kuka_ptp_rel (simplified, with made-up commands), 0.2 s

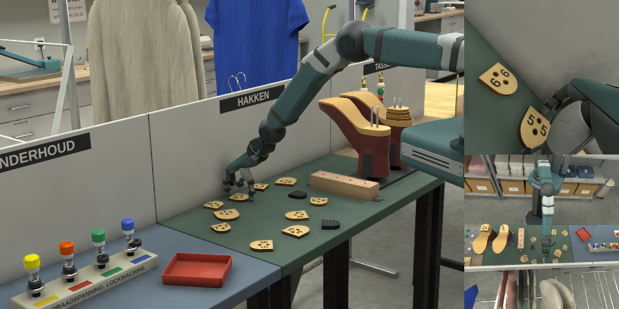R joints -27 75 65 2 -3, 684 331 815, 2 -3 -100, 87 49 0, 42, tips 15 8 124, 15 85 126, 7 44 74. Torso joints 738. Base. Camera -924 1005 1440, 89 -36 -28, -39 -92 -4

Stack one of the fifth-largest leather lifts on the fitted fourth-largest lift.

PTP_REL {A1 -0.03, A2 0.23, A3 -0.27, A4 0.04, A5 0.02}
GRIP(36.5)
SET_thumb({thumb_x 0.0, thumb_y 2.0, thumb_z 0.0})
SET_index({index_x 0.0, index_y -1.8, index_z 0.0})
